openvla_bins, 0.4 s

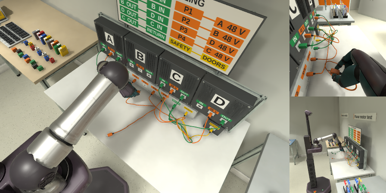R -46 -25 1011, 48 24 84, 48 73 -48, 4, tips 15 33 124, 16 59 125, 7 45 63, -10 43 56, -22 42 51. Base. Camera 1760, 3 -56 -83

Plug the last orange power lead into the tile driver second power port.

125 113 144 130 107 99 0 128 128 128 128 128 128 128 128 128 128 128 128 128 128 128 128 128 128
